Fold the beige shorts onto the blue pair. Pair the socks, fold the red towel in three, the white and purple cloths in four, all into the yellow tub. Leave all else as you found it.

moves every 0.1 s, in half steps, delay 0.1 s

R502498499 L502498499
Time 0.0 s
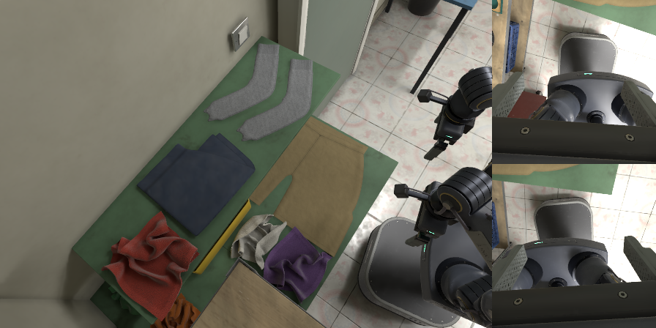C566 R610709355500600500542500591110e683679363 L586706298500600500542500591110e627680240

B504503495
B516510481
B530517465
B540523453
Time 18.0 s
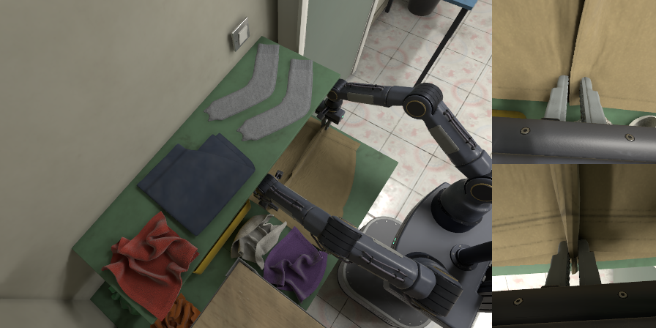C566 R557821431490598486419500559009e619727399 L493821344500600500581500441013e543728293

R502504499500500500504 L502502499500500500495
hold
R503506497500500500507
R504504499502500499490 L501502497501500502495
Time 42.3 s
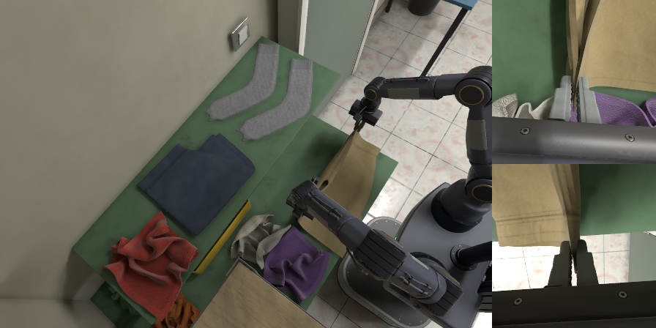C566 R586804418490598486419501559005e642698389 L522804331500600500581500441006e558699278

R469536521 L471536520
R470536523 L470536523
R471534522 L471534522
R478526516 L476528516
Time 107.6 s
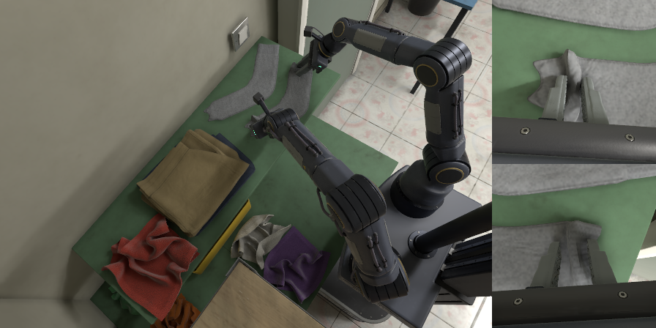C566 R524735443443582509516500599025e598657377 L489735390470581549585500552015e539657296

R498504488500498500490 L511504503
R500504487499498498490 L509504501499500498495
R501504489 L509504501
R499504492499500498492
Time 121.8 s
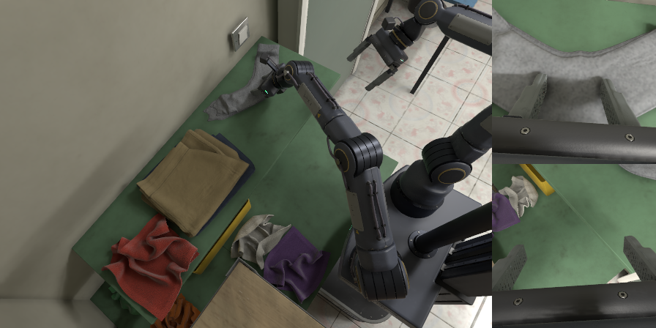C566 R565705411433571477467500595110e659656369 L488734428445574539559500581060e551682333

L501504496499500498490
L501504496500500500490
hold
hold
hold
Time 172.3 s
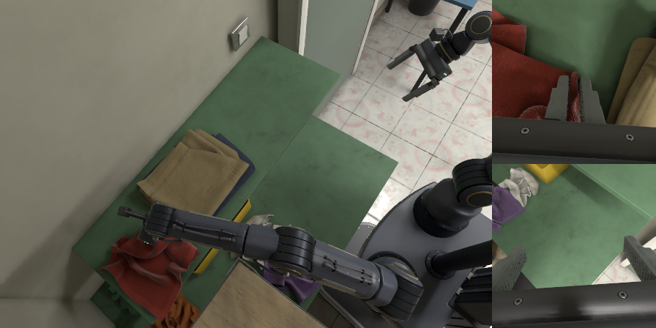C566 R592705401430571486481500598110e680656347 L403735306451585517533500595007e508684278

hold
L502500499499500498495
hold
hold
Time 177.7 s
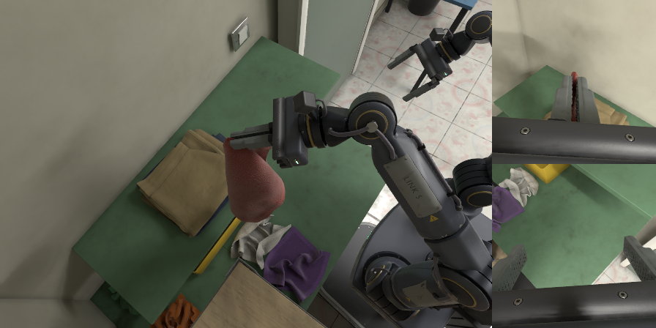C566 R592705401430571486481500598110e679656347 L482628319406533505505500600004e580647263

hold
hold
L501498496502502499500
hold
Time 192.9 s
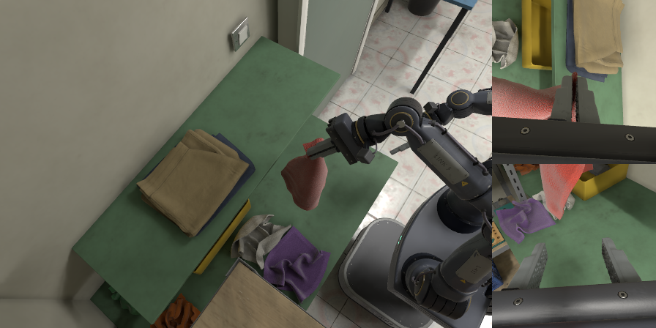C566 R590743370417547471467500595061e705679364 L522688338423563495445436553004e621675288

hold
hold
hold
hold
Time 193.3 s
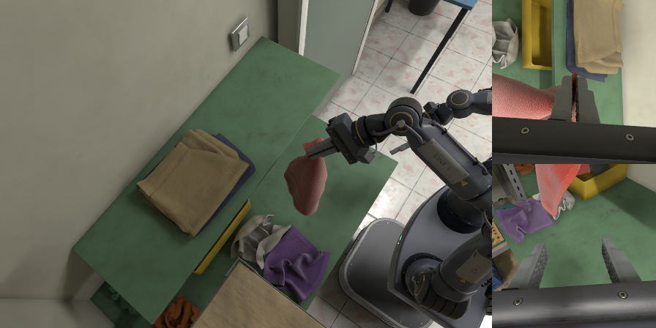C566 R590743370417547471467500595061e705679364 L522688338423563495445436553004e621675288

hold
hold
hold
hold
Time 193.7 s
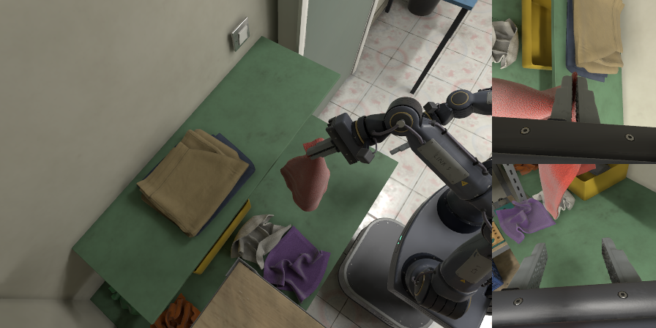C566 R590743370417547471467500595061e705679364 L522688338423563495445436553004e621675288

hold
hold
hold
hold
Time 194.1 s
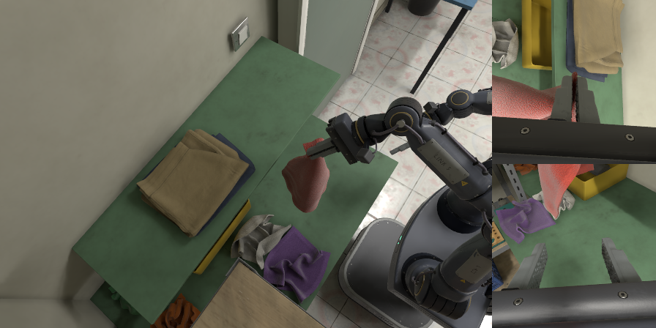C566 R590743370417547471467500595061e705679364 L522688338423563495445436553004e621675288

hold
hold
hold
hold
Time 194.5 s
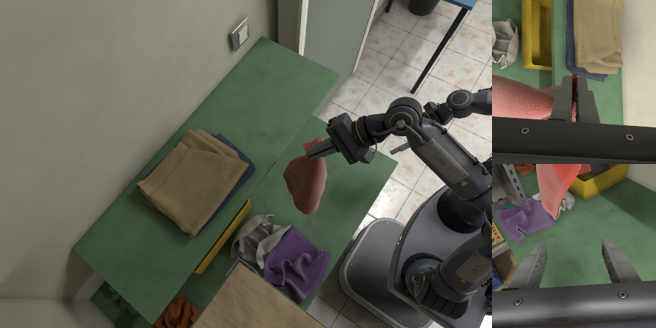C566 R590743370417547471467500595061e705679364 L522688338423563495445436553004e621675288

hold
hold
hold
hold
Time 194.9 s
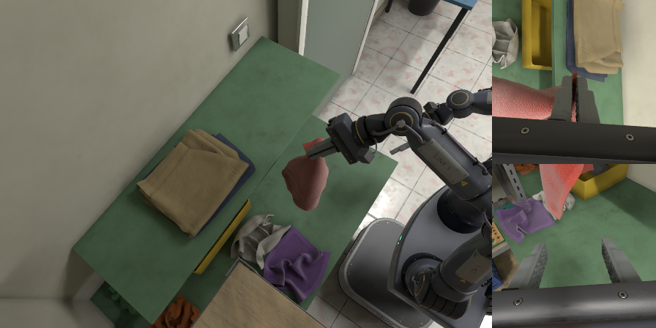C566 R590743370417547471467500595061e705679364 L522688338423563495445436553004e621675288

hold
hold
hold
hold
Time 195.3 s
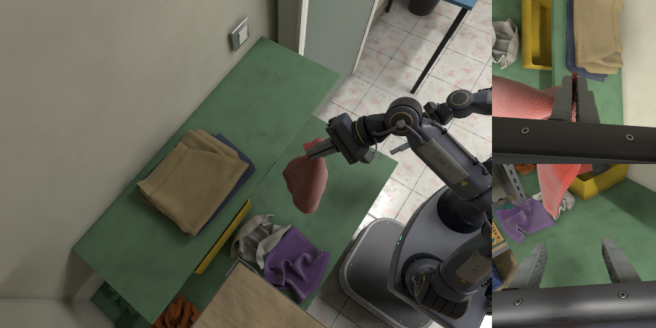C566 R590743370417547471467500595061e705679364 L522688338423563495445436553004e621675288

hold
hold
hold
hold
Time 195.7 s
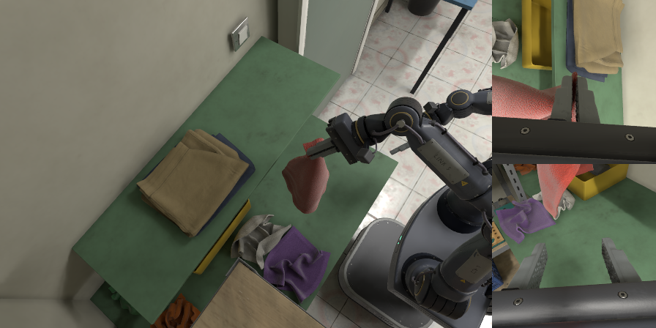C566 R590743370417547471467500595061e705679364 L522688338423563495445436553004e621675288

hold
hold
hold
hold
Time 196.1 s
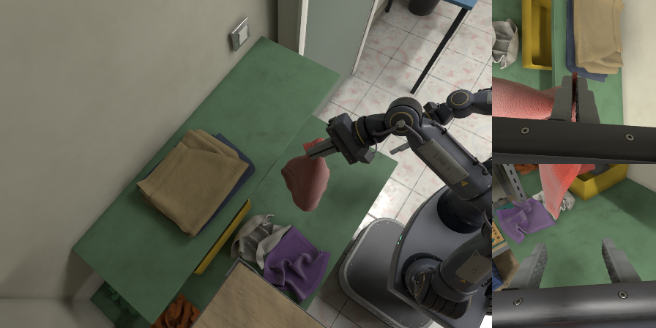C566 R590743370417547471467500595061e705679364 L522688338423563495445436553004e621675288

hold
hold
hold
hold
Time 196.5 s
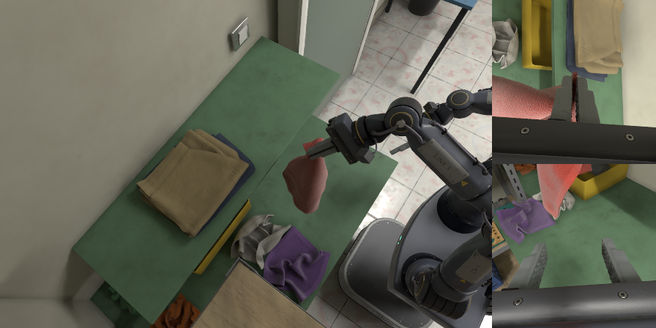C566 R590743370417547471467500595061e705679364 L522688338423563495445436553004e621675288

hold
hold
hold
hold
hold
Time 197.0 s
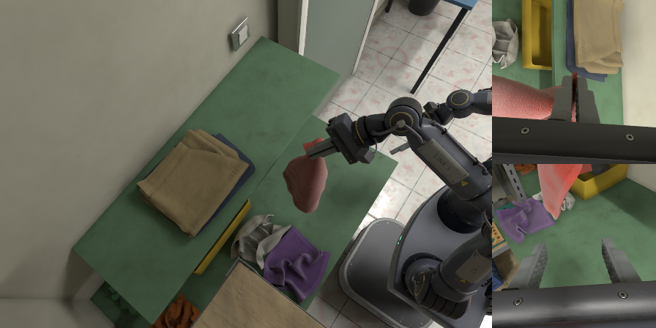C566 R590743370417547471467500595061e705679364 L522688338423563495445436553004e621675288

hold
hold
hold
hold
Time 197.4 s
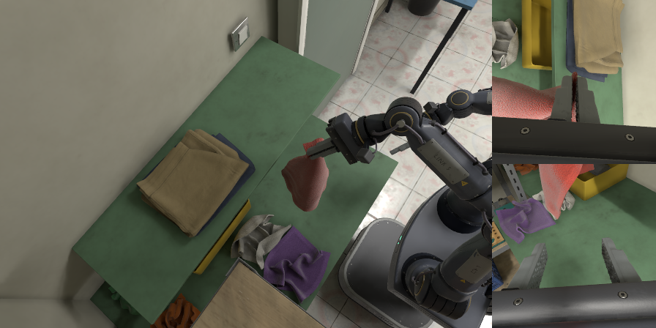C566 R590743370417547471467500595061e705679364 L522688338423563495445436553004e621675288

hold
hold
hold
hold
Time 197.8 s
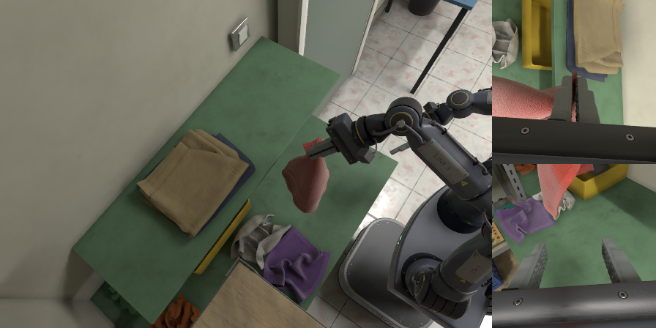C566 R590743370417547471467500595061e705679364 L522688338423563495445436553004e621675288

hold
hold
R499500498 L501498497500502500500
R499502498499500503500 L501498497497508499500
R497504497 L501496497495512497500
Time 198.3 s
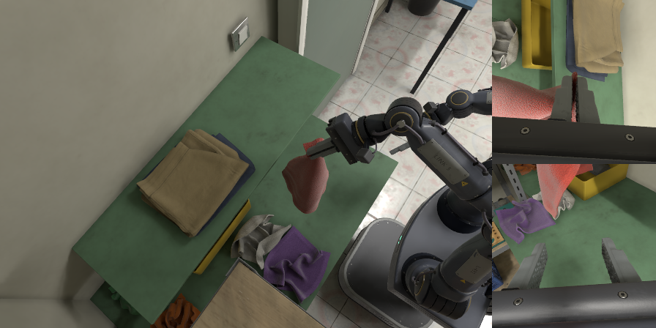C566 R590743370416547471467500595061e704679364 L522688338423563496445437555004e621675288

R497508497499500503500 L502496499492514496500
R497508499499502503500 L502496499491516497500
R497508499499502504500 L502496499491518497500
R495508497 L504496499491518499500
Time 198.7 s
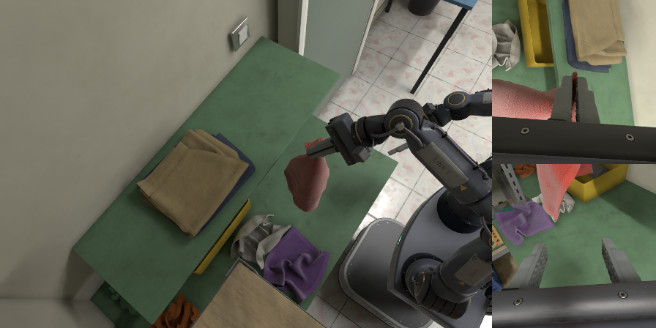C566 R589745371415545471468500595061e702678364 L522687338424565500450442565004e619674285

R495508497501500502500 L504496499491518499500
R495508497499500503500 L502496499491518497500
R495508497499502504500 L502496499491518497500
R496508499 L502498499489518499500
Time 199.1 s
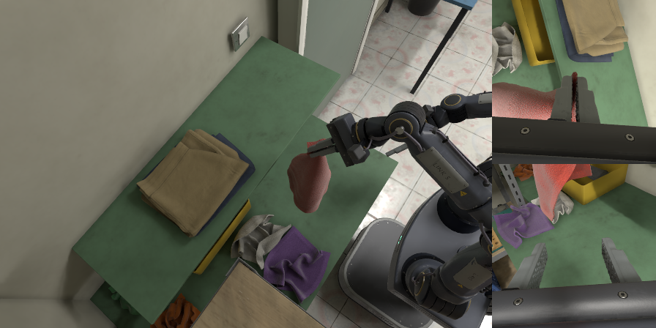C566 R588747371414543471468500595061e698677364 L523687339426567506459448574004e617673282

R497506499499500503500 L504498501489518499500
R496508499499500503500 L504496501489520499500
R495508497499502503500 L502496499489518499500
R495508497499502503500 L502496499489518499500
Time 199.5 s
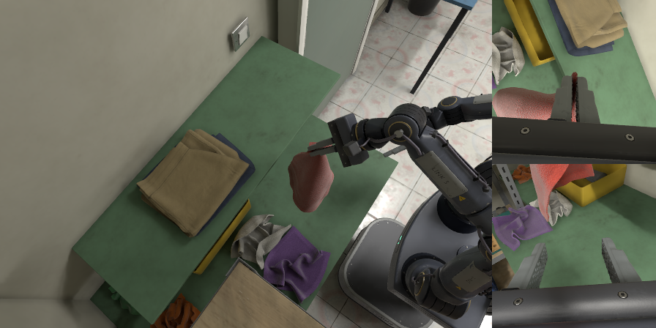C566 R586749371413541472469500595061e693675363 L523687340428568511469454583004e616672279

R496506499 L504496499489518499500
R496508499501500502500 L504496499492518501500
R494506500499502504500 L504498499492518501500
R493506498 L502498499490518501500
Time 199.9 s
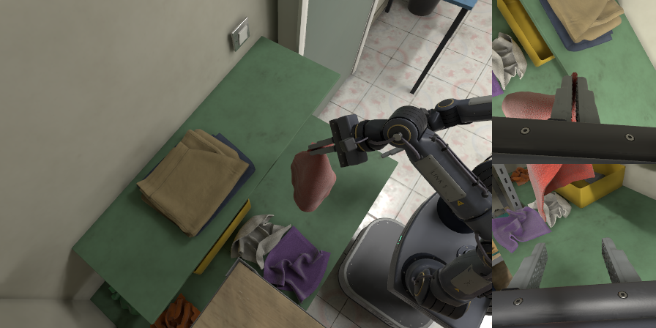C566 R585751371412539472470500595061e688674362 L524686340429569515480460590004e614671276

R495508497 L502496499490518501500
R496508499501500502500 L504496499490518501500
R496506499499502504500 L504496499490518501500
R493506498 L502498499490520501500
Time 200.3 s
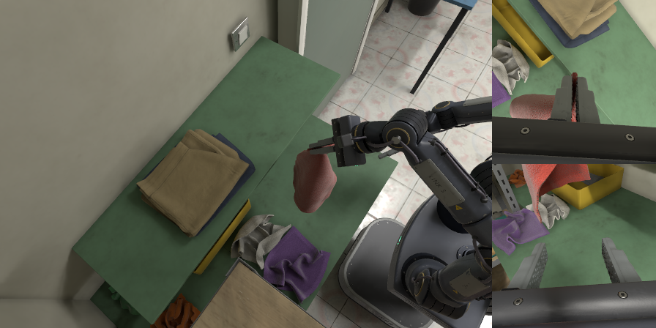C566 R584753371411537473471500596061e682673362 L524686341431570519493468594004e612671273

R493508498 L503498501490520501500
R493506498501502502500 L502496499490518503500
R494506500 L504496501490518503500
R493506498499500503500e464498493 L504498499490518503500
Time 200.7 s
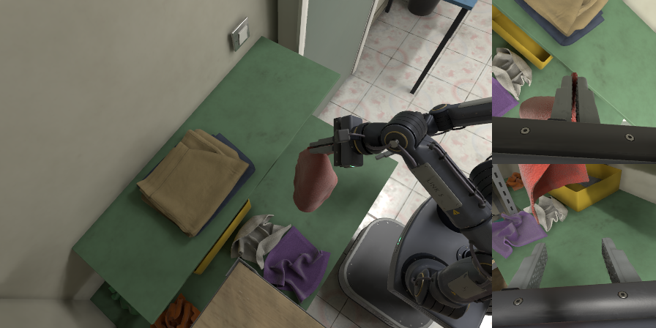C566 R582755371410536474472500596061e676672361 L524686341433571523507475597004e610670270

R493508498499500503500 L502498499490518503500
R491508499499502503500 L502498499490518503500
R494506500 L504496501490518503500
R493506498501502502500 L504496501490518503500
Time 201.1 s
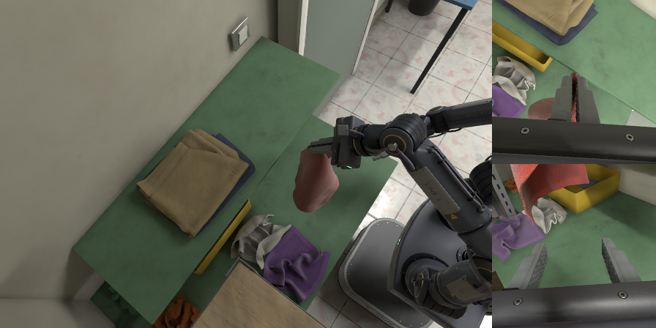C566 R580756371410534474473501596061e669672360 L524685342435571527520482596004e609670268

R491506499 L503496501491518505500
R491506499501502502500 L502498499491518505500
R492506501 L504498499491518505500
R493508498499502503500 L504498501491518505500
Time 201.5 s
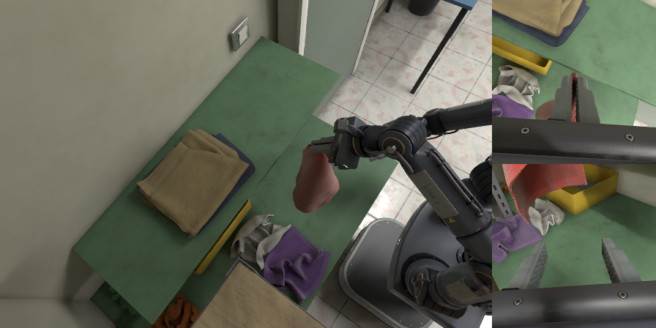C566 R578758372409533476474500597061e664672360 L525685342437571531533490594004e607670266

R491506499 L503498501491518505500
R491506499 L503498501491518505500
R491506499501502502500 L504498499493518504500
R493504498 L504498499495514504500
